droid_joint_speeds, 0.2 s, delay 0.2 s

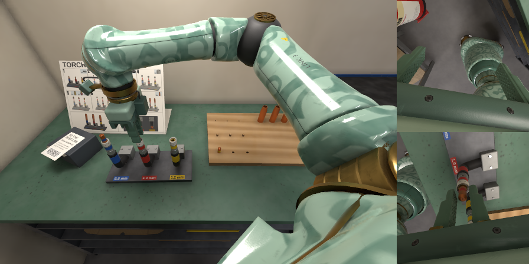R joints 114 31 -99 98 135 -105 47, 503 -127 199, 0 0 -100, 79 -62 0, 21. L joints 144 65 -109 123 158 -121 98, 383 290 299, 0 0 -100, 0 -100 0, 110. Torso joints 272. Base. Head -40 44. Camera 157 -53 511, 55 -46 -69, -64 -77 0

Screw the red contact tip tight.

[-0.30, 0.01, 0.39, -0.01, 0.00, -0.37, -1.70, 0.81, 0.00, 0.00, 0.00, 0.00, 0.00, 0.00, 0.00, 0.00, 0.000, 0.000, 0.000, 0.00, 0.00, 0.00]
